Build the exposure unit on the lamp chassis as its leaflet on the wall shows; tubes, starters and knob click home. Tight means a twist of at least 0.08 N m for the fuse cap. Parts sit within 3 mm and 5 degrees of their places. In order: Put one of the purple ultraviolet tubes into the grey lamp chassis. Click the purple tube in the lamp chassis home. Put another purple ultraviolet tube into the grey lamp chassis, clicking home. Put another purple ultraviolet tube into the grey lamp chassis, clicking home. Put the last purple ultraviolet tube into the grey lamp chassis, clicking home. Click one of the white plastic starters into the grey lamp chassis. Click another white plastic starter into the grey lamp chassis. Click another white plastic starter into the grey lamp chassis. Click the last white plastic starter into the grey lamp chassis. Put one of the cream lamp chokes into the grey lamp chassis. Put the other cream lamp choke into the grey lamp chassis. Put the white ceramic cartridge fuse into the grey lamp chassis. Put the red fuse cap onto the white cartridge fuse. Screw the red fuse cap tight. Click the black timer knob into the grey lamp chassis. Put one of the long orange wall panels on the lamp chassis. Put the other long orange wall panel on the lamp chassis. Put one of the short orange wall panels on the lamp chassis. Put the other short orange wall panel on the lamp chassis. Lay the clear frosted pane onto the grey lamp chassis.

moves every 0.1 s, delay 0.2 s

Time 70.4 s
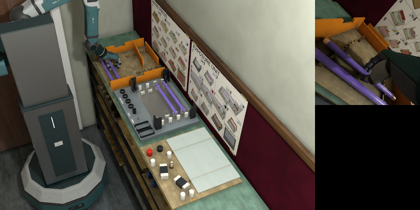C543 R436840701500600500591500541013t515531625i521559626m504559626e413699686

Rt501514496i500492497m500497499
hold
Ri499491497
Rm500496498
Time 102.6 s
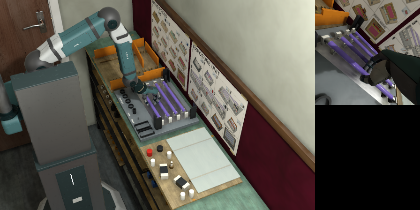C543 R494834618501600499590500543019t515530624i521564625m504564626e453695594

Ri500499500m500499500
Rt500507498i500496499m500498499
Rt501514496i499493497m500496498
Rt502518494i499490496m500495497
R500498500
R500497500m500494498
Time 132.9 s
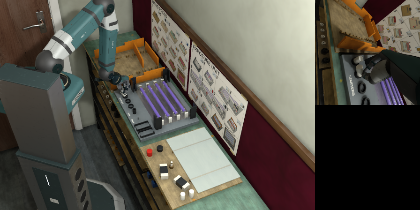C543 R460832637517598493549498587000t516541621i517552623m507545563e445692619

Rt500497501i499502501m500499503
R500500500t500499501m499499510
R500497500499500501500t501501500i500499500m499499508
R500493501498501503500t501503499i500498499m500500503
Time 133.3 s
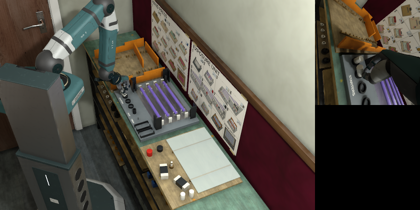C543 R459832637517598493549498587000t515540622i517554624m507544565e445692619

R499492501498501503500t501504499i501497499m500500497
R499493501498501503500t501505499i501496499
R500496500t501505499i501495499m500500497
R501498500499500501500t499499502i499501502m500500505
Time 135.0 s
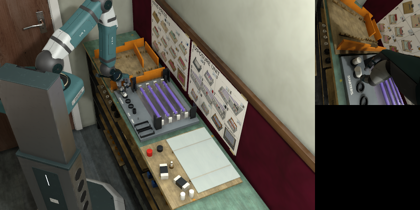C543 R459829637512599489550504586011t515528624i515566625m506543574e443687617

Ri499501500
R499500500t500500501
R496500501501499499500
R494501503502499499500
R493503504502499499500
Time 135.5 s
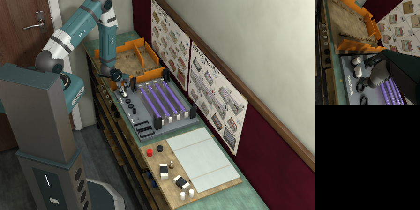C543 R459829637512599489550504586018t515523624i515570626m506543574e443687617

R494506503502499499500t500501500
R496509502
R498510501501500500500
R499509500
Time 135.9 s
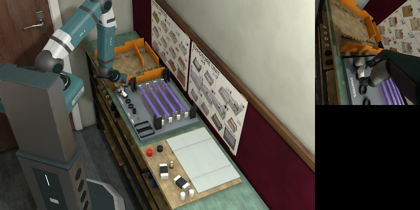C543 R456830638513599492549501587018t515524625i515570626m506543574e442689619

R500506500
hold
R500500500
Rt500506500i500495500
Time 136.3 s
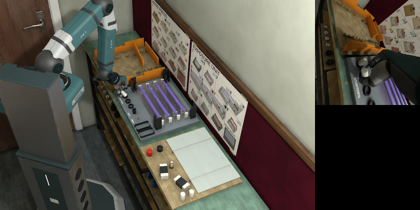C543 R456834638514599492549500587017t515525625i515570626m506543574e443693621

hold
Rt500506500i500495500
Rt500505500i500495500
Rt500505500i500495500
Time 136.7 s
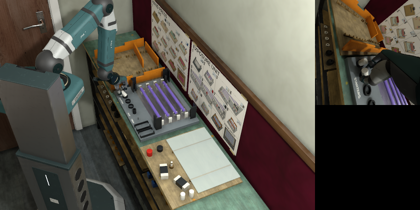C543 R456834638514599492549500587010t515530625i515566626m506543574e443694621

Rt500502499i500497499
Rt501506498i501494498m500500499
Rt501510497i502490497m500500497
Rt501510497
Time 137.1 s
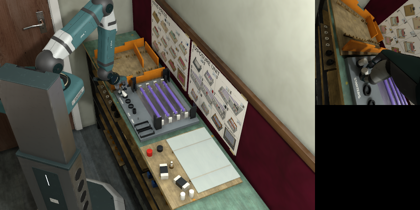C543 R456834638514599492549500587007t515531625i515564626m506543574e443693621

Rt501510497i502490497m500500497
Ri501490497m500500497
Rm500500497
hold
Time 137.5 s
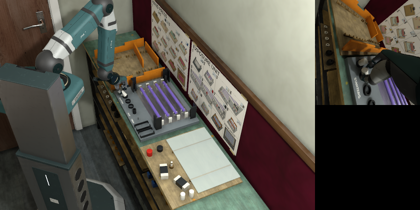C543 R456834638514599492549500587006t515532624i516563626m506544570e443693621

Rm500500497
R500497500501501501500
R501495500502503501500m500500497
R501493499504507502500
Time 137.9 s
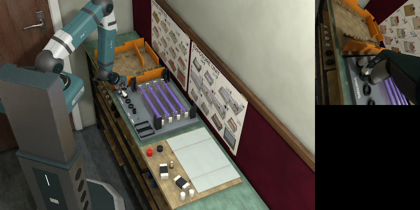C543 R456834638513599492549500587006t515532624i515563626m506544567e443693621

R501493498506510503500m500500497
R502494498508511504500
R502496498508512504500
R502498497509513505500m500501499
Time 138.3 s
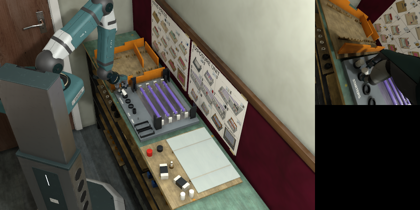C543 R456831638509600498558496581006t515532624i515563626m507544564e443692620

R502498497509513505500
R502499497509513505500
R502499498509512505500
R502500498509512505500
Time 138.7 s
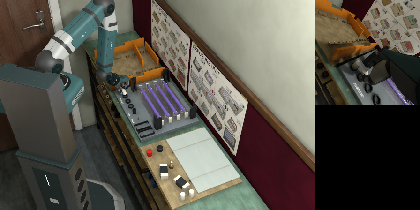C543 R457830638503599510573491568007t515532624i515563626m507545562e445693619

R502500497510512505500
R502500497510512505500
R502500497510512505500
R501500497510512505500
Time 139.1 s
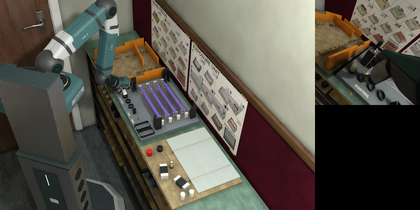C543 R457830637498597524585489552007t515532624i515563626m507545562e447695618

R501500497510511505500
R501500497510511505500
R502501497510511505500
R502501497510511505500
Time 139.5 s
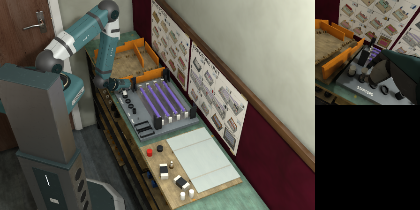C543 R458829637497592538593489535007t515532624i515563626m507545562e449699618

R502501498511511505500
R501501497511511506500
R501501497511511506500
R501502497510510505500
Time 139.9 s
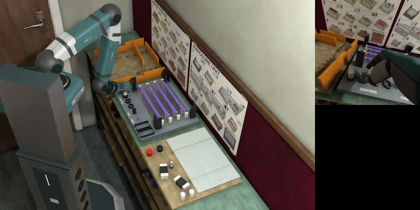C543 R458830636497585553598493518007t515532624i515563626m507545562e452704618

R501502498510508504500
R500503499507506503500
R501503499505504502500
hold
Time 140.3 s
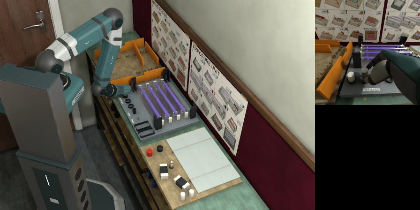C543 R459830636499576565600498504007t515532624i515563626m507545562e453709618

hold
R500500500500500500500
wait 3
R500501501
R499503501500499499500
R498504501500499498500
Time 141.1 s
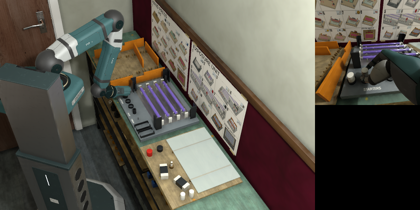C543 R459831636499574567600499502007t515532624i515563626m507545562e454711619

R499504500
R499505500
R500504500500500500500
R500503500
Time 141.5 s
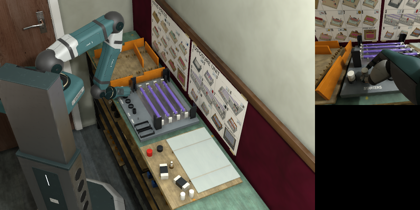C543 R459832636500574567600498503007t515532624i515563626m507545562e454714619

hold
hold
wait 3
R500502500t501511497i502489497
R500505500t500508498i501492498
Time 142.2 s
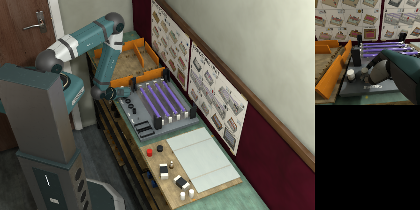C543 R459833636500574567600498503007t515532624i515563626m507545562e454715619

Rt500503499i500497499
Rt500499500i500501500
Rt500497500i500503500
Rt500495500i500505500
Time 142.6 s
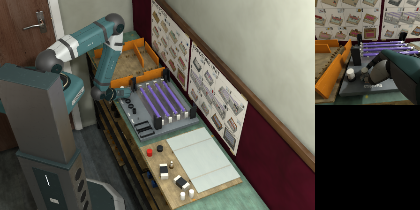C543 R459835636500574567600498503008t515531624i515563626m507545562e454716620

Rt500494500i500505500m500499505
Rt500496500i500502500m500499506
Rm500500506
R500499501m500500506
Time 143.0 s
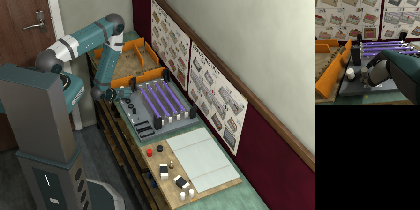C543 R458835636500574567600498503016t515526625i515569626m507544565e454716620

R500494501m500500505
R500489500498498499500m500499503
R500489501493495497500m500500502
R501492502489491496500
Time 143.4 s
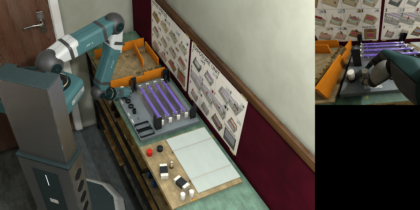C543 R459833636500574567600498503016t515525624i515569626m507543572e454715620

R500495502487489495500
R500496502486489495500
R500497502486488496500
R500497503487488496500
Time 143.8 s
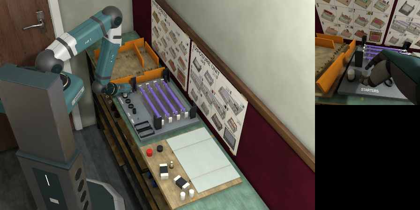C543 R459831636497584554598493517016t515525624i515569626m507543574e452707619

R500497503488488495500
R500497502488488495500
R500498502487487496500
R500497502488487496500
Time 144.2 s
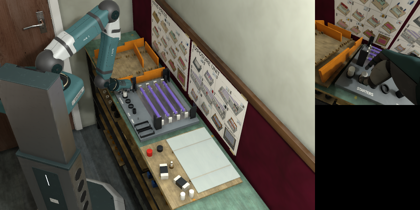C543 R459830637495593537593491535016t515525624i515569626m507543574e450699618

R500497503488487496500
R500498503488487496500
R500498503489486496500
R499498502489486497500
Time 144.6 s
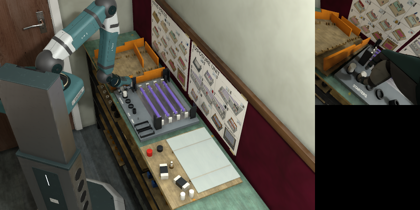C543 R459829637496598518584494554016t515525624i515569626m507543574e447693617

R500498502490488497500
R500499502492490498500
R500499501495494499500
hold
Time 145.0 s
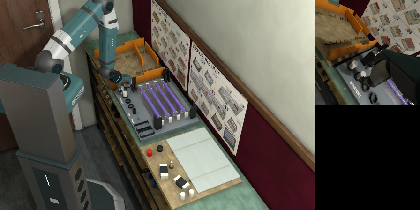C543 R459828637499600503572499569016t515525624i515569626m507543574e445688616

hold
Rt500505500i500494500
hold
Rt500505500i500494500
Rt500505500i501494500
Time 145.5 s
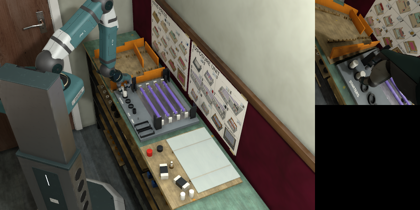C543 R459828637499600500570501572014t515526624i515567626m507543574e444687616

Rt500504500i501494500
Rt500505500i501494500
Rt500505500i501494500
Rt500505500i501494500
